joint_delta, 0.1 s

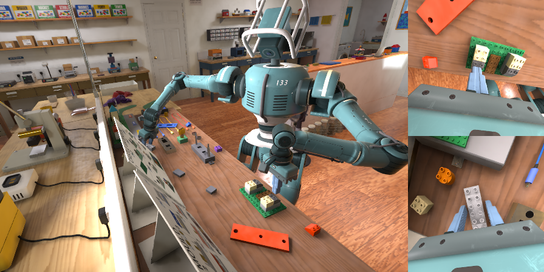R joints 79 95 -102 102 -117 70 102, 328 -596 20, 3 -36 -93, -100 -7 -1, 43. L joints 63 41 -67 115 -105 102 38, 397 154 82, -2 -1 -100, -51 -86 2, 0. Torso joints 438. Base. Camera 983 290 583, -72 -53 -45, -57 82 -6

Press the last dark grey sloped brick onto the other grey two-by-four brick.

R501501501501500501499500 L501493490503497497509500 B500500500
